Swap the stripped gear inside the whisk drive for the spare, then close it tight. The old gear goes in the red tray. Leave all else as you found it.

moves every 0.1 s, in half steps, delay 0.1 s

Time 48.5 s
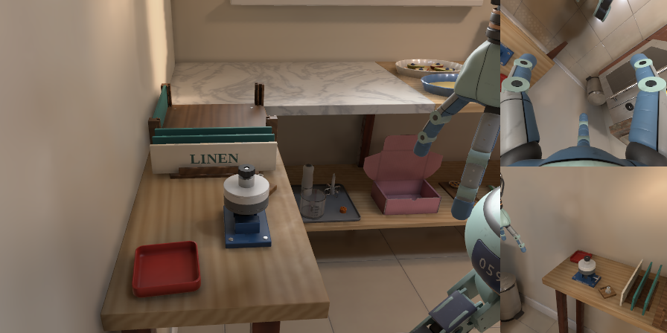C528 R566551350500600500542500409142t500418647i571541647m429541647e630466404

hold
B502500495
B507499482
B514498465
B521498450
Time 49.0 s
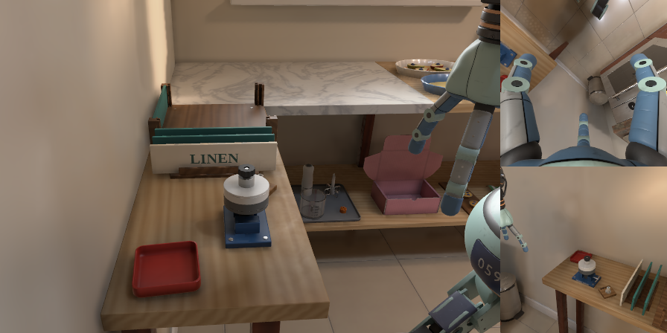C528 R561551353500600500538500407142t500418647i571541647m429541647e627466403

B525497440
B526497435
B527496434
B525497439
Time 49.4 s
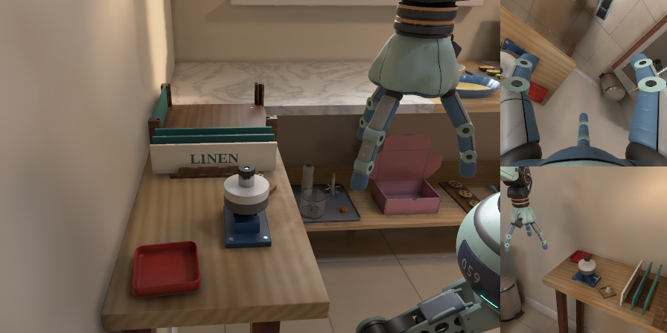C528 R541551364500600500519500402142t500418647i571541647m429541647e616466401

B520498451
B513498465
B507499482
hold
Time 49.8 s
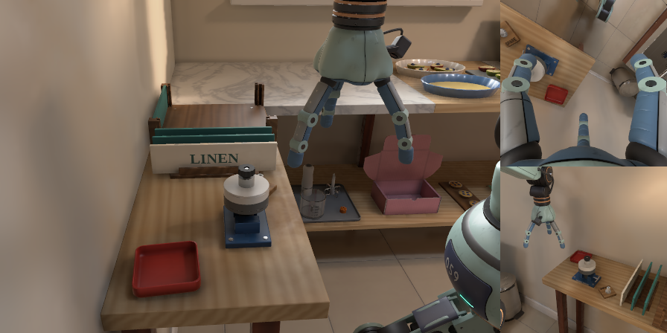C528 R531551373500600500508500400142t500418647i571541647m429541647e610466401

hold
hold
hold
hold
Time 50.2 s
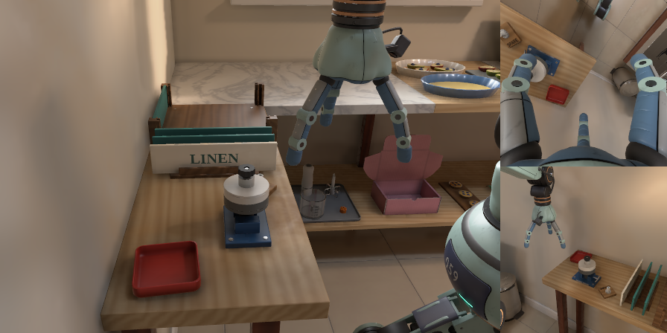C528 R531551373500600500508500400142t500418647i571541647m429541647e610466401

R489504510500520500500t500507500i494497500m506497500
R479506520500546500500t500512500i490494500m510494500
R473506523500576500500t500511500i490494500m510494500
R473508523500600500500t500509499i491495499m509495499
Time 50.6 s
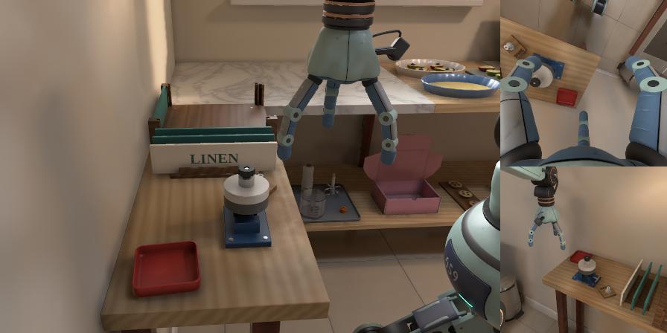C528 R528552376500600500475500403126t500429647i562535647m439535647e608466400

R474508525500608500500t500506500i491495500m509495500
R474508525500612500500t500505500i490495500m510495500
R474508525500614502500t500505500i490494500m510494500
R473508523500612502500t500507500i490494500m510494500
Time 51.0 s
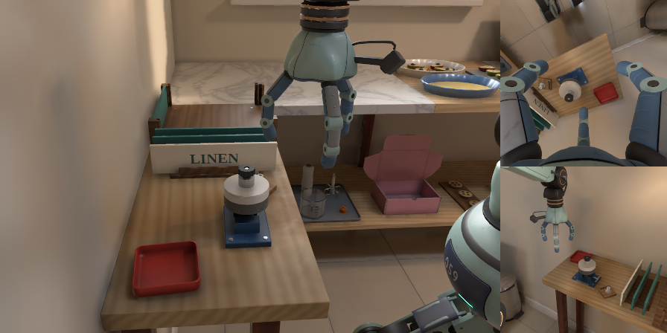C528 R522554381500600500412500453104t500436647i550529647m450529647e603467399

R475506522500610500500t500508500i490494500m510494500
R474508525500610500500t500508500i490494500m510494500
R473508523500610500500t500508500i490494500m510494500
R474508525500614500500t500508500i490494500m510494500
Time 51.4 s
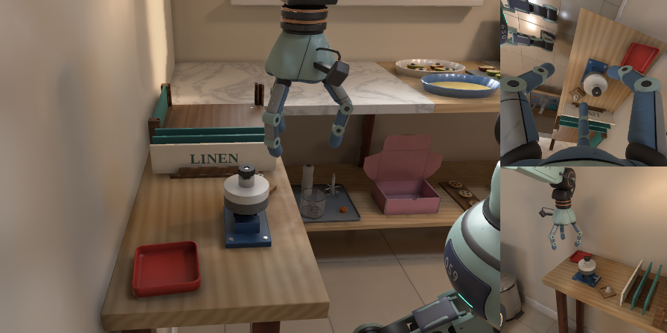C528 R516556386500600499406500534080t500446647i539522647m461522647e598468398

R475506522500612500500t500509500i489494500m511494500
R475508522502610500500t500511500i491495500m509495500
R473508523502612502500t500512500i495497500m505497500
R474508525500612502500t500512500i497498500m503498500
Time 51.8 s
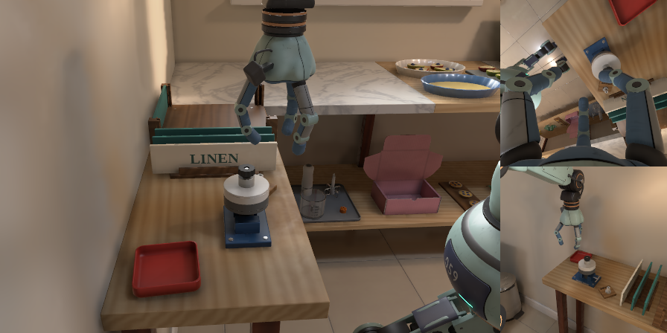C528 R510557391500600500463500593055t500458647i528516647m472516647e593470398

R476508524500610502500t500502499i498499499m502499499
R473506523500610500500t500504499i492495498m508495498
R473508523500610500500t500505500i499500500m501500500
R474508525500612502500t500507499i494497498m506497498
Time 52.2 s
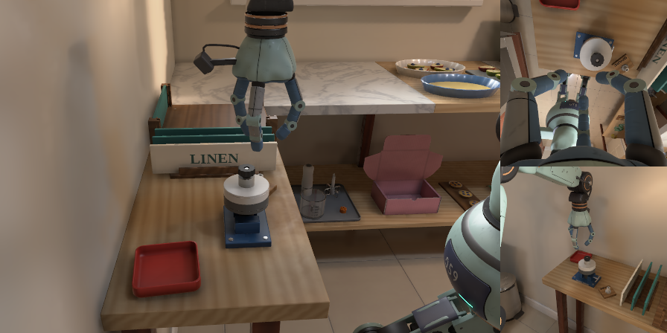C528 R504559396501600500545500589043t500465646i524514646m476514646e587472399

R476508524500610502500t500512497i489493495m511493495
R475506522500606500500t500501501i503501501m497502501
R479506520500588500500t500498501
R484504515500562500500i509505503m491505503
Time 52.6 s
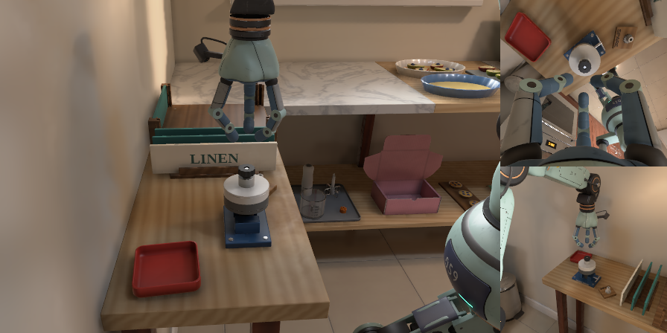C528 R499561401500600499594500534038t500471646i523513646m477513646e583474400

R491502508500530500500
R494502503502510500500
hold
hold
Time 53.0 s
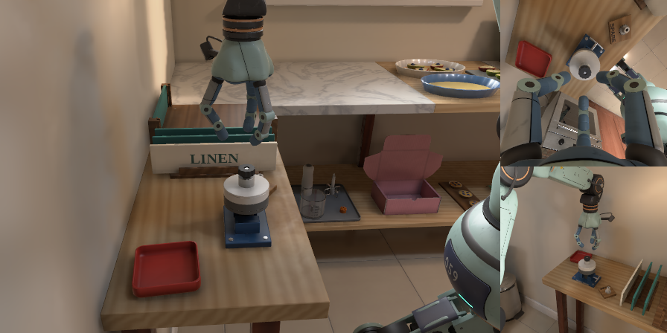C528 R498561402500600500598500521046t500469646i527515646m473515647e581475400

hold
R504520499t500501500i498499500m502499500
R508544497500502500500t500506498i491495497m509495497
R507560495t500501500i498499500m502499500
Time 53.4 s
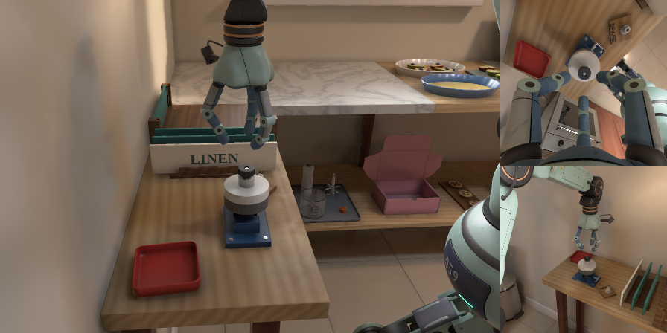C528 R498565402500600500598500520041t500470646i525514646m475514646e580475400

R507566495500502502500t500507498i491495497m509495497
R506554497500502502500t500501501i502501501m498501501
R502536500500502500500t500503500i495497499m505497499
R500520500t500497502i503502502m497502502
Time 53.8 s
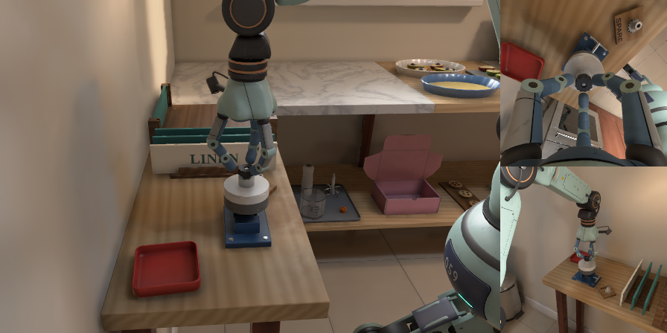C528 R499578401500600500598500519031t500475646i520511645m480511645e578476400

Rt500499501i503502501m497502501
hold
hold
Rt500505500i496498500m503498500
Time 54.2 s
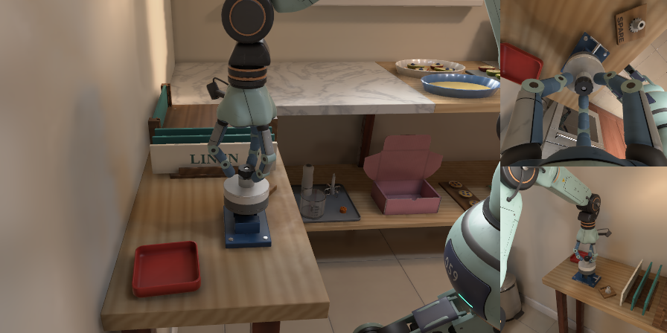C528 R499578401500600500598500519038t500473647i523513646m477513646e577477400

Ri496498500
R500500500500498500500t500505500
R500500500500496500500t500505500i496498500m504498500
R500500500500494500500t500505500i496498500m504498500
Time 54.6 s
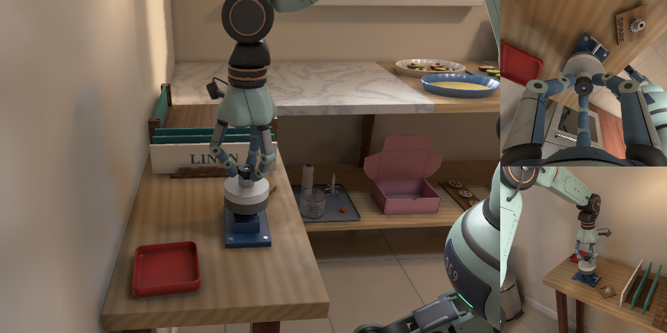C528 R499578401500600500598500520028t500479647i519511646m480511646e577477400

R500500500500490500500t500501500
R500500500500482500500t500502500i500499500m501500500
R500500500500470500500t500509496i491494495m510495495
R500500500500454500500t500516493i483489490m519490490
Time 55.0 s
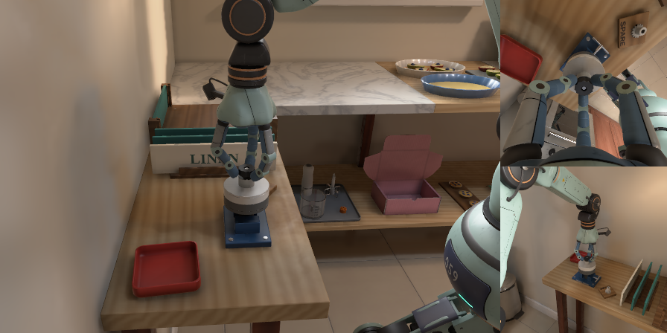C528 R499578401500600500594500534025t500481647i517511646m481510647e577477400

R500500500500440500500t500520489i477486485m525487485
R500498502500418500500t500519490
R500498502500400500500t500513493i484489491m518492491
R500498502500392500500t500514493i483488490m520492490
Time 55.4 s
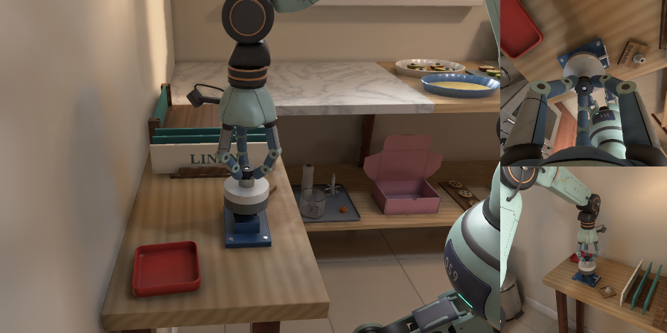C528 R499578401500600500559500580022t500482646i516510646m482509646e577477400

R500498502500392500500t500516492i481487488m522491488
R500498502500392500500t500519490i478486486m524490486
R498498502500390500500
R498498502500392500500
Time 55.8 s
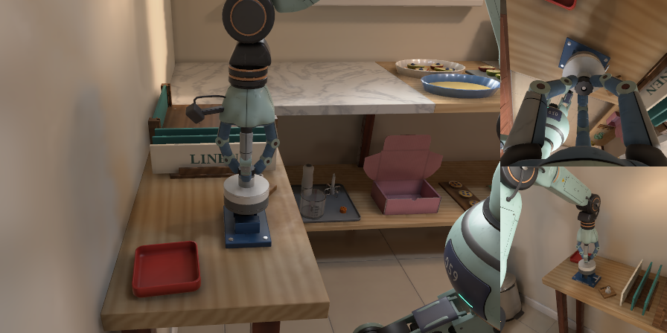C528 R500578401500600500483500599022t500482646i516510646m482509646e577477400

R498498502500390500500
R498498502500390500500
R498498502500390500500
R498498502500390500500
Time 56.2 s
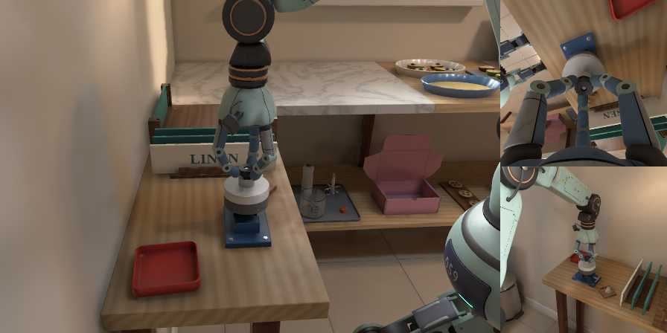C528 R500578401500600500416500555022t500482646i517510646m482509646e577477400

R498498502500390500500m524491486
R496498501500390502500
R496498501500390502500
R498498500502392500500
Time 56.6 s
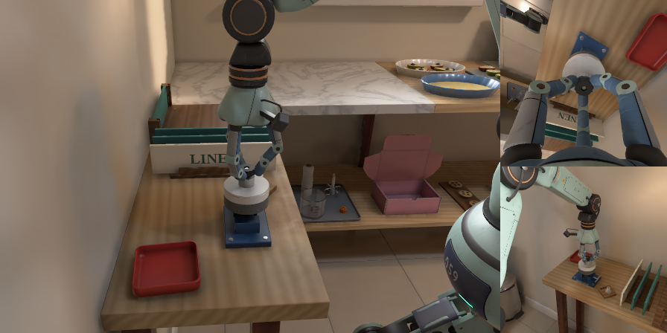C528 R500578401500600499403500477022t500482646i517509646m483509646e578477400

R498498500502390500500
R498498500500390500500
R498498500500390500500
R498500498500392500500
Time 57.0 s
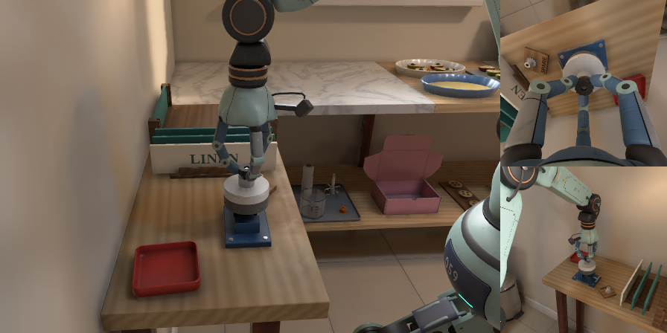C528 R500578401500600500450500413022t500482646i517510646m483509646e577477400

R498500498500390500500
R498498498500390500500
R500500498500392500500
R500500500500390500500
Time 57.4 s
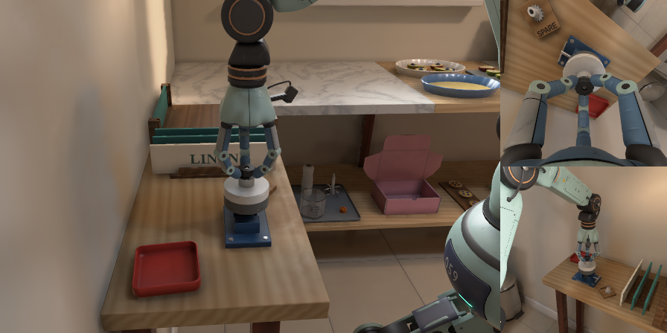C528 R499578401500600500539500408022t500482646i517510646m483509646e577477400

R500500500500390500500
R500500500500390500500
R500498500500394500500
R500496500500420500500t500518491i478486486m524491487
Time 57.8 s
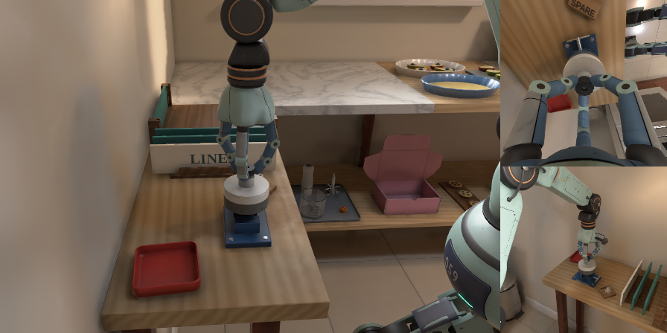C528 R499578401500600500589500455022t500482646i517510646m483510646e577477400

R500494500500450502500
R502494500500476502500
hold
hold
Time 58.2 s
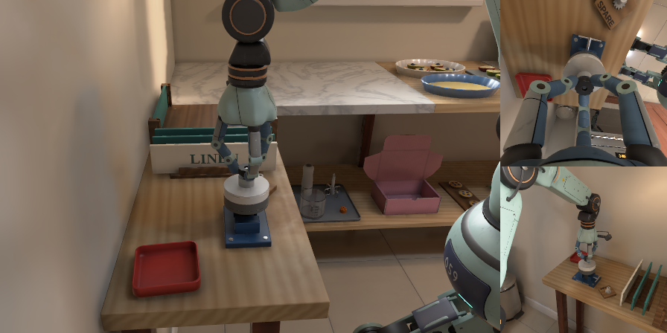C528 R499578401500600500597500477022t500482646i517510646m483510646e578476400

R500500500500500500500
hold
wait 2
R502496500500502500500t500515492i480488488m520492489
R502494502500504500500t500507497i491495496m509496496
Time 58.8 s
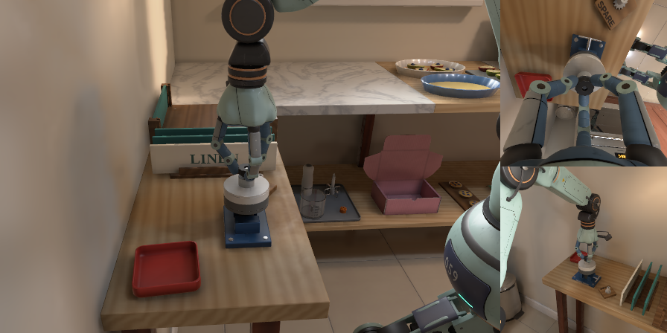C528 R499578401500600500597500477022t500482646i517509646m483510646e578477399

R502496502500506500500t500499500i500501500m499500500
R502498500500512500500t500497500i502502500m498501500
R502498500500548500500t500496500i504502500m496502500
R500500500500588500500i503502500
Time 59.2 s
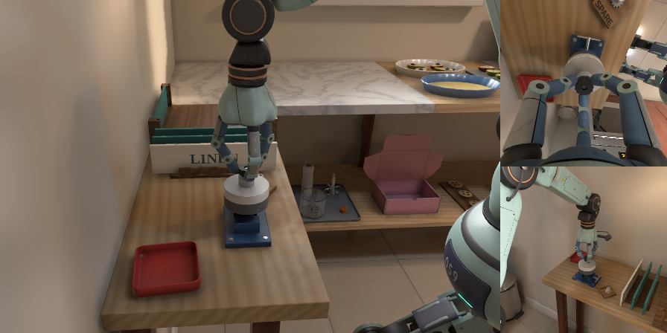C528 R500577401500600500595500467027t500479647i519511646m481511646e578476399

R500500500498608500500i502501500m498501500
R500500500498610500500t500498500m499501500
R500500500500608500500t500498500i500501500
R500500500500612500500t500498500i501501500m499501500
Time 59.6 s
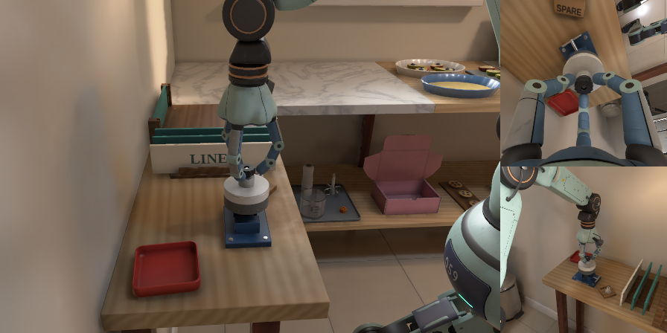C528 R500577401500600500544500410033t500476647i522512646m479512646e578476400

R500500500500612500500
R500500500500612500500t500499500
R500500500500610500500
R500500500500610500500
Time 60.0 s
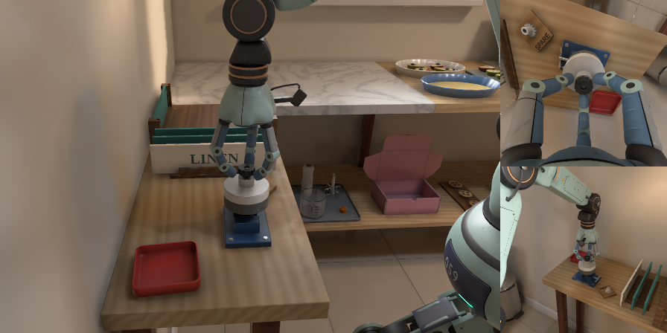C528 R500577401500600500462500407035t500474647i522513646m478513646e578476400

R500500500500610500500
R500500500498612500500
R500500500498610500500
R500500500500610500500
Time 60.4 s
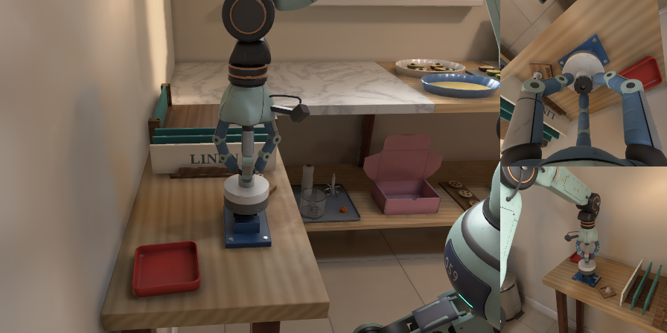C528 R500577401500600500406500465035t500474647i522513646m478513646e578476400

R500500500500612500500
R500500500500612500500
R500500500500610500500
R500500500500610500500
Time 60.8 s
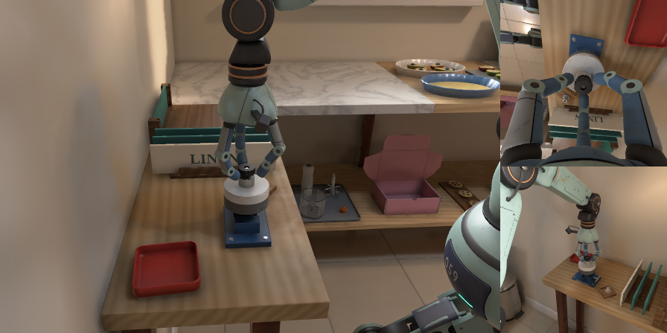C528 R500577401500600500411500546035t500474647i522513646m478513646e578477400

R500500500500610500500
R500500500500612502500
R500500500500610502500
R500500500500610500500
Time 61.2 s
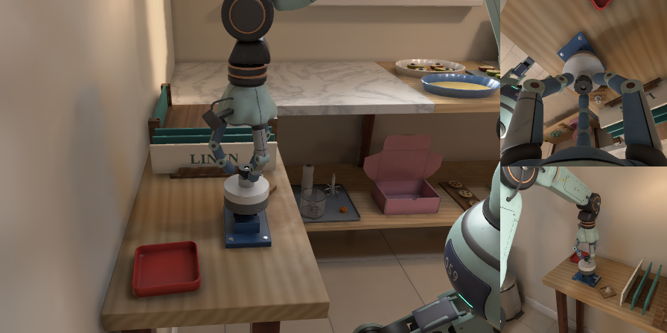C528 R500577401500600500475500597035t500474647i522513646m478513646e578476400

R500500500500610500500
R500500500500610500500
R502500500500614500500
R500500500500610502500
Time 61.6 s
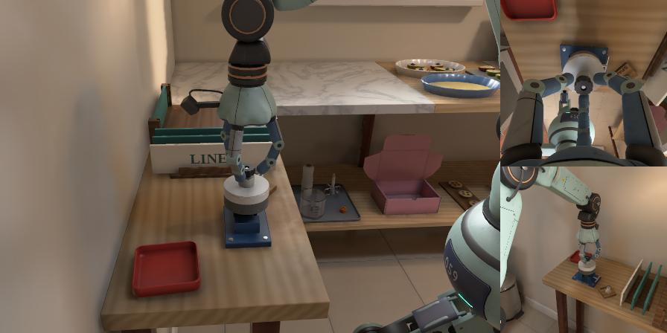C528 R500577401500600500555500584035t500474647i522513646m478513646e578477400

R500500500500610502500
R500500500500604500500
R500500500500564500500
hold
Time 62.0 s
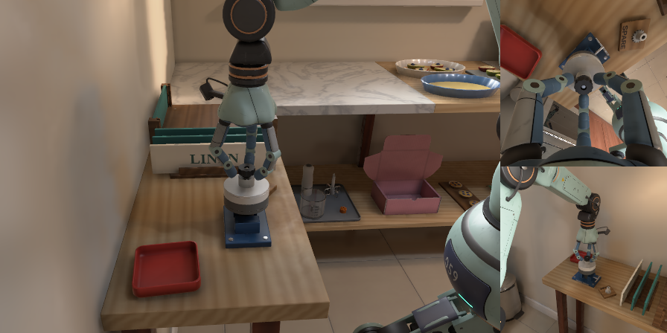C528 R500577401500600500597500523035t500474647i522513646m478513646e578476400

hold
hold
Rt500505500i496498500m503498500
R500500500500498500500
R500500500500496500500t500505500m503498500
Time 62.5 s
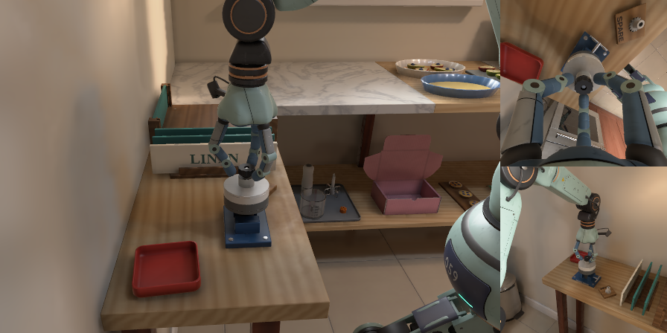C528 R500577401500600500598500519032t500476647i521512646m479512646e578476399

R500500500500486500500t500505500i496498500m503498500
R500500500500450500500t500501500i496498500m503498500
R500500500500414500500i501500500m503498500
R500500500500396500500t500505498i496497498m504498498
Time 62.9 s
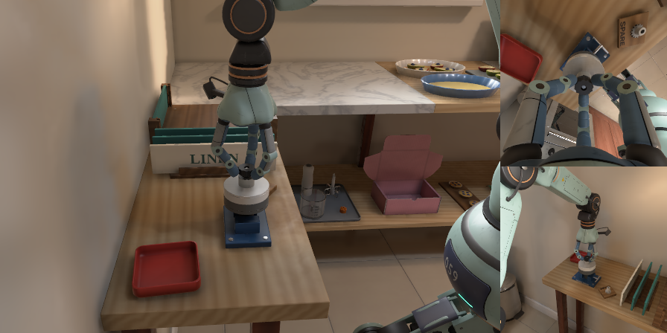C528 R499577401500600500590500544026t500479647i518511647m481511647e578476400

R500500500500392500500t500513494i487492493m513493493
R500500500500390500500t500520491i479487488m521489488
R500500502500392500500t500521490i477486486m523488486
R500498502500392500500t500520490m523488486
